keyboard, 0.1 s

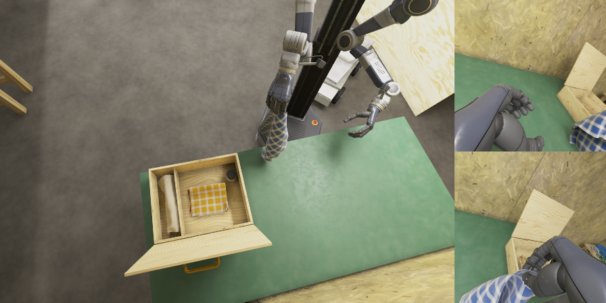R 201 795 504, 2 98 -19, -36 -17 -92, 0, tips 15 42 123, 21 57 126, 5 54 125, -12 50 121, -28 52 110. L 553 987 537, -90 42 -14, -15 0 99, 46, tips 15 -16 124, 21 -77 125, 4 -77 125, -13 -78 122, -28 -80 109. Base. Camera 2060, 0 92 39, 100 0 0

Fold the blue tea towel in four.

R> d9 s1 q1 B 4 2 -1.1
